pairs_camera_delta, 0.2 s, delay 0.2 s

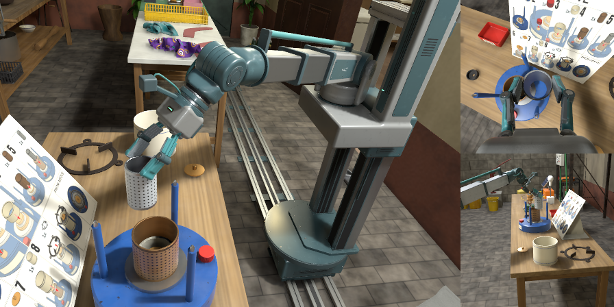R -163 16 612, -64 76 2, -58 -50 64, 56. Camera 637, 10 -83 -55

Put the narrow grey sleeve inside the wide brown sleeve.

position x=+35 y=+35 z=-50 rotation rx=+0.0 ry=-2.3 rz=-1.8 grip=-10
